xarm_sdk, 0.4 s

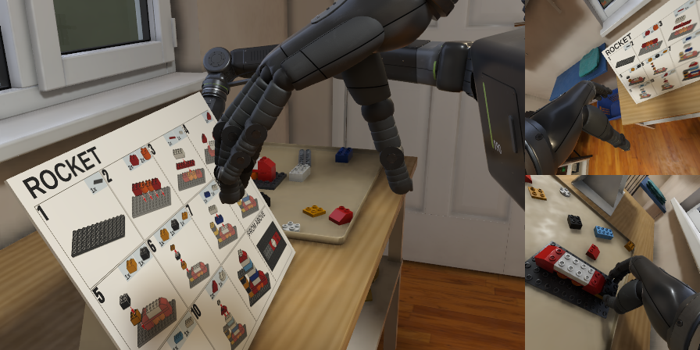R 636 -365 51, -1 0 -100, 25 97 0, 26, tips 15 26 124, 24 66 125, 6 67 125, -10 42 56, -22 42 51. L 400 422 279, 0 0 -100, -100 0 0, 96, tips 15 12 123, 21 -106 124, 4 -106 125, -13 -107 122, -28 -104 102. Base. Camera 400 788 406, 10 -94 -32, -99 -10 -3
right.set_servo_cartesian([635.9, -365.2, 51.3, -179.9, -0.8, 165.7])
right.set_gripper_position(226)
right.move_thumb(15.2, 26.0, 123.9)
right.move_index(24.1, 66.3, 125.3)
right.move_middle(6.3, 66.8, 124.8)
right.move_ring(-9.7, 42.4, 56.0)
right.move_little(-21.9, 42.1, 50.7)
left.set_servo_cartesian([399.7, 422.2, 278.5, 179.8, 0.0, -90.0])
left.set_gripper_position(850)
left.move_thumb(15.1, 12.0, 123.1)
left.move_index(21.1, -105.7, 124.2)
left.move_middle(4.0, -106.2, 125.3)
left.move_ring(-12.5, -106.9, 121.6)
left.move_little(-28.1, -104.4, 102.2)
base.move(0.0, 0.0, 0.0)

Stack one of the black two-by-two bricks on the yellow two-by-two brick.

right.set_servo_cartesian([635.0, -364.1, 38.6, -179.9, -0.8, 165.6])
right.set_gripper_position(96)
right.move_thumb(18.1, 57.8, 111.3)
right.move_index(21.7, 49.6, 120.0)
right.move_middle(6.0, 52.4, 118.4)
right.move_ring(-9.8, 42.6, 55.9)
right.move_little(-21.3, 41.3, 51.2)
left.set_servo_cartesian([398.9, 422.5, 278.8, 179.9, 0.0, -90.0])
